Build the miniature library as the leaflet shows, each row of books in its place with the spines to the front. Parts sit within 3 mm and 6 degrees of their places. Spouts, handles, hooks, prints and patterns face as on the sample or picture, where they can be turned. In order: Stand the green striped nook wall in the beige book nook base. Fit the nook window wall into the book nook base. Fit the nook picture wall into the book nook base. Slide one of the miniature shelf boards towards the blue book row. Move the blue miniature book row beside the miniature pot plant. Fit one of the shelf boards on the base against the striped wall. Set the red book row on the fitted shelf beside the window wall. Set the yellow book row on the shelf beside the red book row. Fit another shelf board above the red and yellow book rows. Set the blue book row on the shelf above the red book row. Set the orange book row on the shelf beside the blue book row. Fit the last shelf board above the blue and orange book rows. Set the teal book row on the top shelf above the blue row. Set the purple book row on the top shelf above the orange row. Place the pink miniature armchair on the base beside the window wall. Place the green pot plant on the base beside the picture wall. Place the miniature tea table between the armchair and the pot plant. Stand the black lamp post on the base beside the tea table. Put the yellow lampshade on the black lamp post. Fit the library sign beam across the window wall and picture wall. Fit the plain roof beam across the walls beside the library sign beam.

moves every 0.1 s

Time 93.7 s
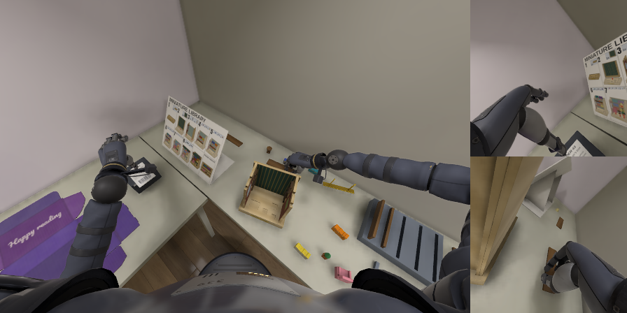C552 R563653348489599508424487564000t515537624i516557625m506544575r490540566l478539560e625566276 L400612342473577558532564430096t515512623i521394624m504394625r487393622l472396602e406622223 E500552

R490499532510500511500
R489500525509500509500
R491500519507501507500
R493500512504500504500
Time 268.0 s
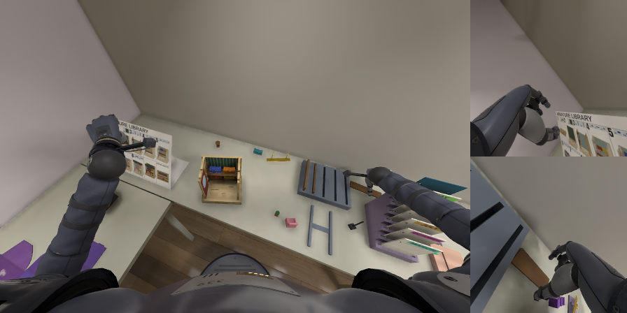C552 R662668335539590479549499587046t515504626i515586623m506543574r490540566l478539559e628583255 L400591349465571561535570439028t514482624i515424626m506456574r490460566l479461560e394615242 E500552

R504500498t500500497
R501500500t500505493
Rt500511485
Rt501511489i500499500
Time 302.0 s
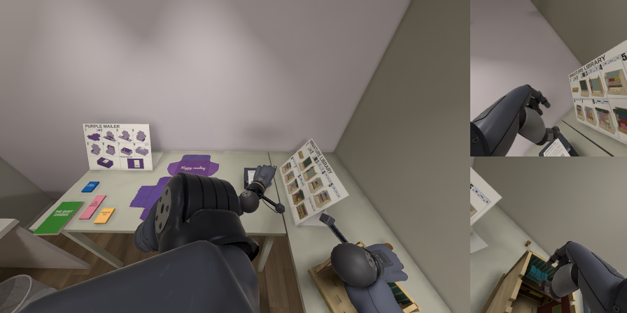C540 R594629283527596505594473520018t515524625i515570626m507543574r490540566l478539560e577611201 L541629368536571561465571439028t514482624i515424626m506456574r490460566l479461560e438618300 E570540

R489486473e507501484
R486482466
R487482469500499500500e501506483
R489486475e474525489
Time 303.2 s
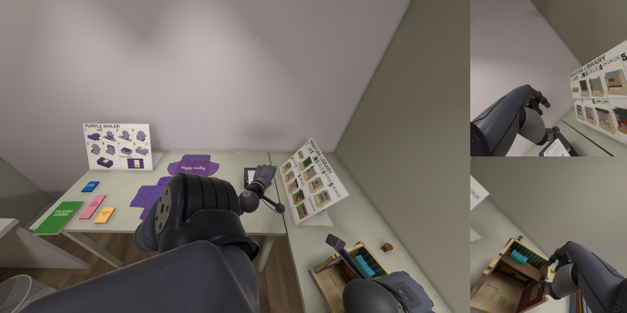C540 R588620267527596505594473520020t515523625i515571626m507543574r490540566l478539560e569620192 L541628368536571561465571439028t514482624i515424626m506456574r490460566l479461560e438618300 E570540

B500500502
B500500507
B500500515
B500500523
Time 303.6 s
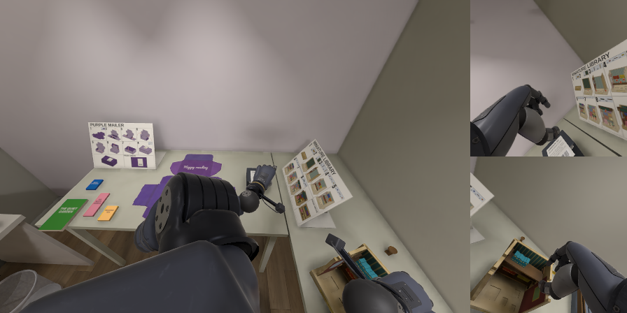C540 R587620267527596505594473520020t515523625i515571626m507543574r490540566l478539560e569620191 L541628369536571561465571439028t514482624i515424626m506456574r490460566l479461560e438618301 E570540

L499500501 B500500530
R499500500 B500500537
R499500500 L499500500 B500500544
B500500551
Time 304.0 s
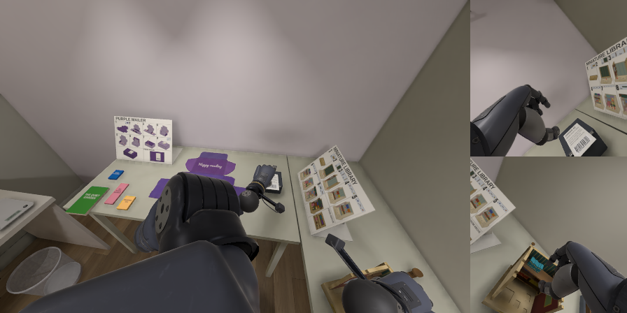C540 R587620267527596505594473520020t515523625i515571626m507543574r490540566l478539560e568620190 L540628369536571561465571439028t514482624i515424626m506456574r490460566l479461560e439618301 E570540

L499500500 B500500556
B500500562
R500500501 L499500500 B500500567
B500500571
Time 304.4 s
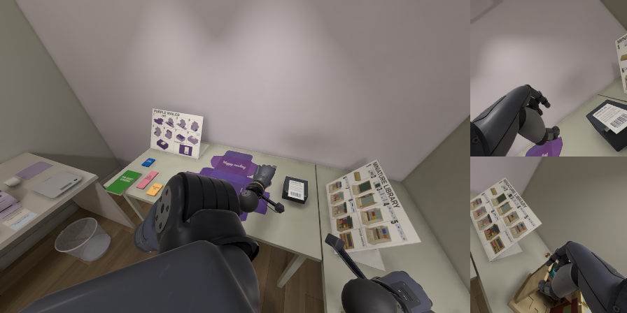C540 R587620267527596505594473520020t515523625i515571626m507543574r490540566l478539560e568620190 L540628369536571561465571439028t514482624i515424626m506456574r490460566l479461560e439618301 E570540

B500500575
R499499500 B500500578
B500500581
L499500500 B500500583
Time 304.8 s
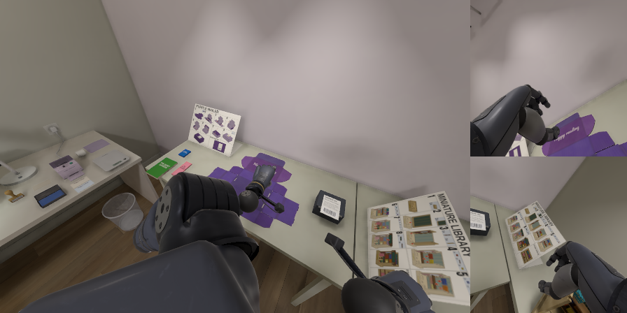C540 R587620267527596505594473520020t515523625i515571626m507543574r490540566l478539560e568620190 L540628369536571561465571439028t514482624i515424626m506456574r490460566l479461560e440618301 E570540

B500500584
B500500585
B500500584
B500500583
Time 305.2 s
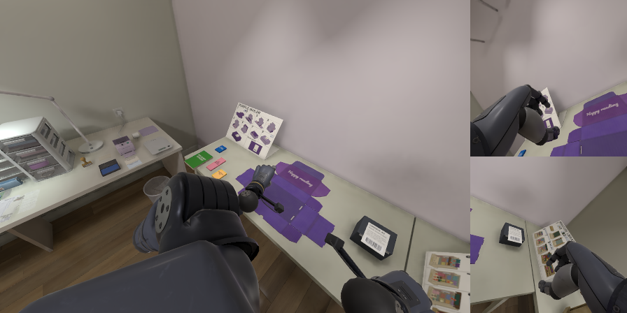C540 R587620267527596505594473520020t515523625i515571626m507543574r490540566l478539560e568620190 L540628369536571561465571439028t514482624i515424626m506456574r490460566l479461560e439618301 E570540

B500500581
B500500580
B500500576
B500500572
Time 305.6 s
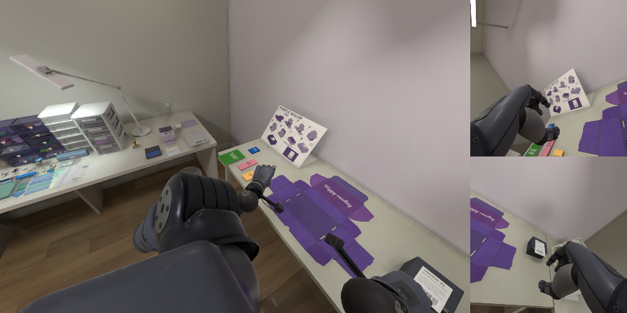C540 R587620267527596504594473520020t515523625i515571626m507543574r490540566l478539560e568620190 L540628369536571561465571439028t514482624i515424626m506456574r490460566l479461560e439618301 E570540

B500500568
B500500563
B500500557
R501500499 L501499500 B500500551
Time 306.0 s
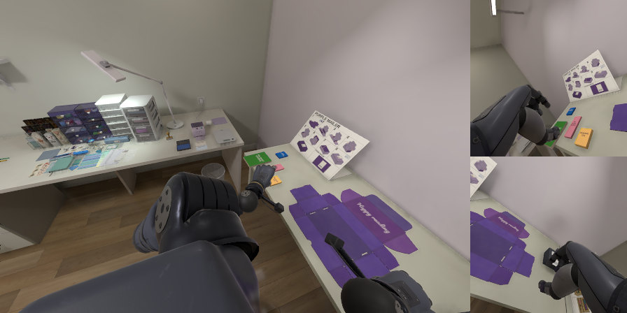C540 R587620267527596505594473520020t515523625i515571626m507543574r490540566l478539560e568620191 L540628369536571561465571439028t514482624i515424626m506456574r490460566l479461560e439618301 E570540

B500500545
L501500499 B500500539
B500500532
R500500499 B500500524
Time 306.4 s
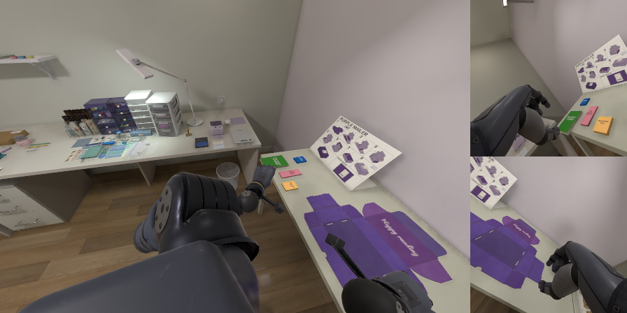C540 R587620267527596505594473520020t515523625i515571626m507543574r490540566l478539560e569620191 L540628369536571561465571439028t514482624i515424626m506456574r490460566l479461560e438618300 E570540

B500500516
L502500499 B500500508
B499500500
B493500492
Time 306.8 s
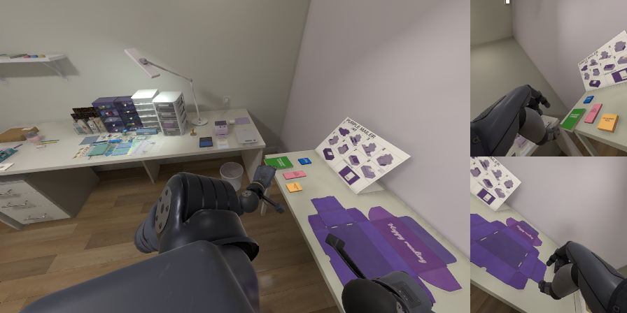C540 R587620267527596505594473520020t515523625i515571626m507543574r490540566l478539560e569620192 L541628368536571561465571439028t514482624i515424626m506456574r490460566l479461560e437619300 E570540

R500500499 B484500484
B475500475
B468501467
L498498498 B461501460
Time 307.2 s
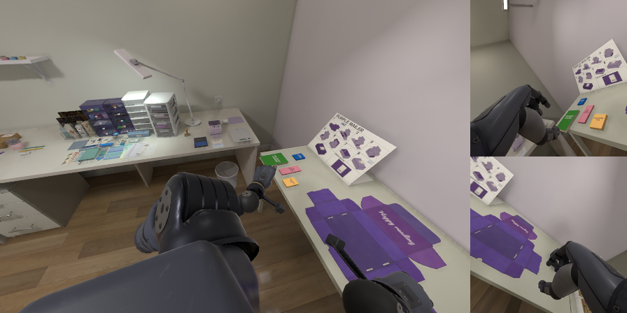C540 R587620267527596505594473520020t515523625i515571626m507543574r490540566l478539560e571620194 L541628368536571561465571439028t514482624i515424626m506456574r490460566l479461560e438619300 E570540

R500499499 B454502454
R500500499 B447502448
B442503443
L498499499 B438503439
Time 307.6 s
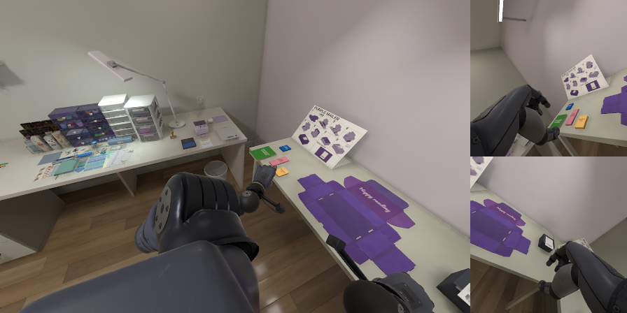C540 R587620266526596505594473520020t515523625i515571626m507543574r490540566l478539560e573620195 L541628368536571561465571439028t514482624i515424626m506456574r490460566l479461560e439619300 E570540

B434504436
B431504433
B429504431
R499499500 B429505431
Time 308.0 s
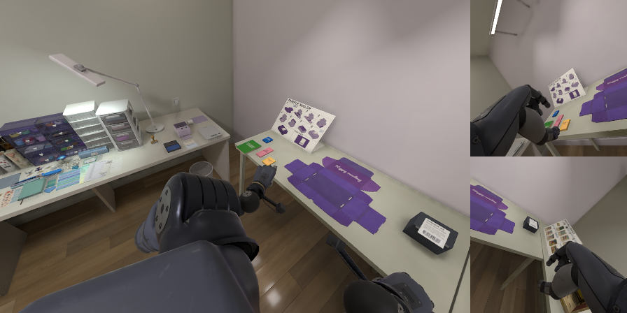C540 R587620266526596505594473520020t515523625i515571626m507543574r490540566l478539560e573620195 L541628368536571561465571439028t514482624i515424626m506456574r490460566l479461560e439619300 E570540

B429505431
R500500500500501500500 B431505434
B433504437
B436504440
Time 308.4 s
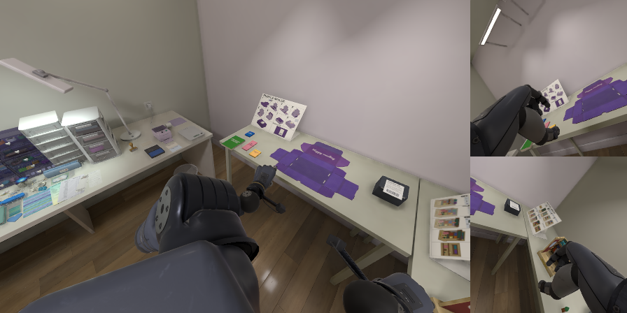C540 R588620266527596505594473520020t515523625i515571626m507543574r490540566l478539560e569620192 L541628368536571561465571439028t514482624i515424626m506456574r490460566l479461560e438619300 E570540

B441504443
R500500501 B446503447
B452503455
B458502461
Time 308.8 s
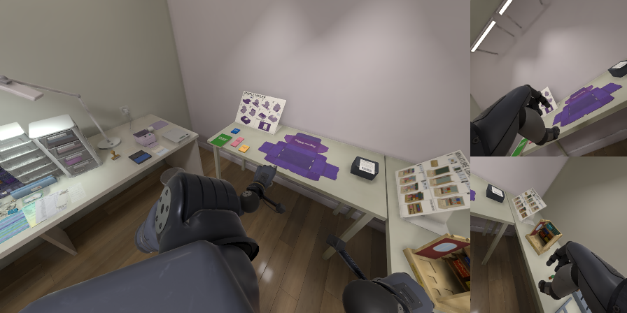C540 R588620266527596505594473520020t515523625i515571626m507543574r490540566l478539560e572620194 L541628368536571561465571439028t514482624i515424626m506456574r490460566l479461560e439619300 E570540

B466502468
R501501502 B473501476
L501501501 B481501483
R501501502500499500500 L500501502500500501500 B490501491
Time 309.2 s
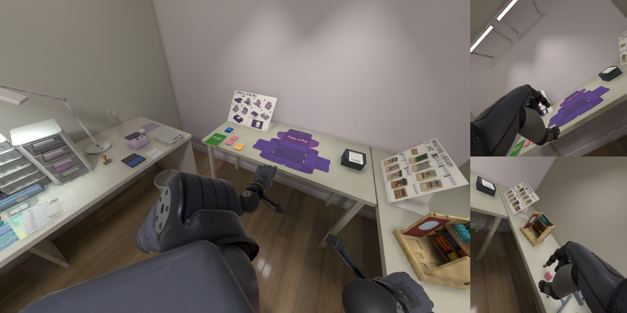C540 R588620267527596505594473520020t515523625i515571626m507543574r490540566l478539560e570620193 L541628368536571561465571439028t514482624i515424626m506456574r490460566l479461560e439619300 E570540

hold
hold
hold
hold
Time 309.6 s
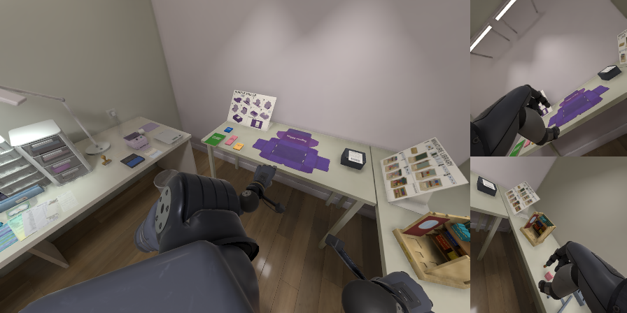C540 R587620267527596505594473520020t515523625i515571626m507543574r490540566l478539560e568620191 L541628368535571561464570439028t514482624i515424626m506456574r490460566l479461560e437618300 E570540

R499499499
hold
hold
R501500500
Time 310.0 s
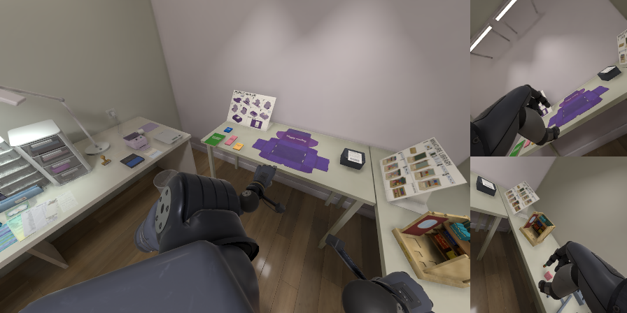C540 R587620267527596505594473520020t515523625i515571626m507543574r490540566l478539560e569620192 L541628369535571561464571439028t514482624i515424626m506456574r490460566l479461560e438618300 E570540

hold
hold
E494501
E475505
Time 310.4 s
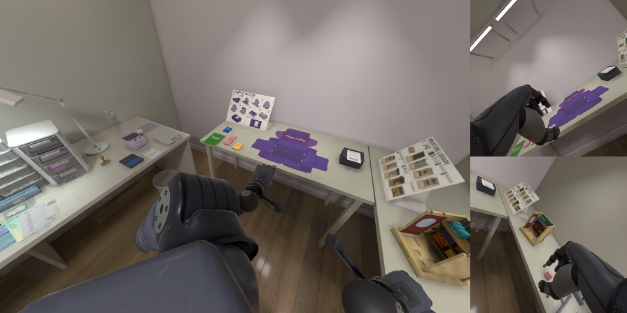C540 R587620268527596505594473522020t515523625i515571626m507543574r490540566l478539560e569620193 L539628369535571561465571438028t514482624i515424626m506456574r490460566l479461560e437618299 E569540

E446510
E412515
E382520
E361524
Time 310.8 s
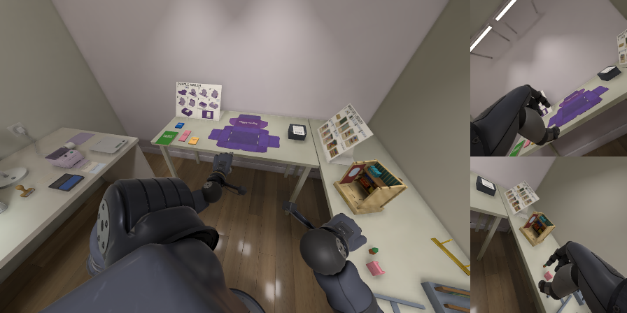C543 R570618293524596513583473549020t515523625i515571626m507543574r490540566l478539560e576619216 L494627375515571569485571431028t514482624i515424626m506456574r490460566l479461560e418617278 E552543

E351526
E352525
E365523
E389519
